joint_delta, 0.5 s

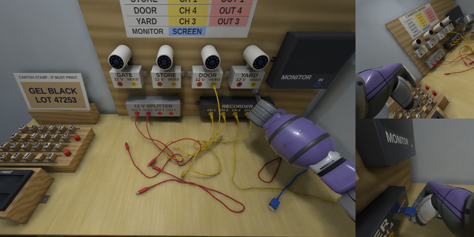R joints 70 38 -45 80 0 -83 133, 659 -382 77, 64 -7 -77, -4 -100 5, 7, tips 14 30 125, 16 59 126, 6 45 63, -10 43 56. L joints -25 57 67 113 108 -55 -37, 381 460 222, 35 -14 -93, -86 35 -38, 17, tips 15 -24 124, 16 -69 125, 6 -43 74, -10 -40 66. Torso joints 408. Base. Head 0 43. Camera 177 0 515, 74 0 -68, 0 -100 0

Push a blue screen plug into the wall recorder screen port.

R513476515471509490510493t508542479i509460476m500500500r500500500 L500501499499500501500499t500500500i500500500m499500500r500500500 B500500500
